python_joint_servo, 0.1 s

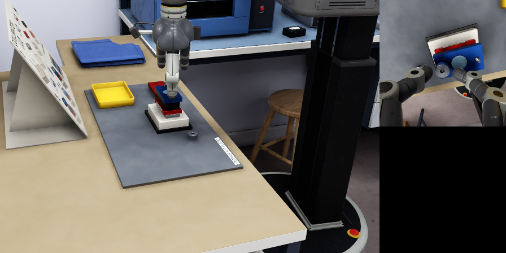R joints -66 54 -46 98 34 59 84, 538 310 963, 0 0 -100, -20 -98 0, 31, tips 0 -28 176, 30 122 159, 0 26 178, -30 118 162. Torso joints 884. Camera 765 1437 1458, -21 -86 -47, -97 22 3
arm.servo_j([-1.150, 0.948, -0.797, 1.710, 0.587, 1.024, 1.466])
arm.gripper.move(0.031)
arm.move_thumb(0.000, -0.028, 0.176)
arm.move_index(0.030, 0.122, 0.159)
arm.move_middle(0.000, 0.026, 0.178)
arm.move_ring(-0.030, 0.118, 0.162)
torso.move(0.884)

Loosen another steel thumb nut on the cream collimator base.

arm.servo_j([-1.215, 1.007, -0.900, 1.716, 0.679, 1.092, 1.846])
arm.move_index(0.030, 0.126, 0.156)
arm.move_middle(0.000, 0.025, 0.178)
arm.move_ring(-0.030, 0.124, 0.157)
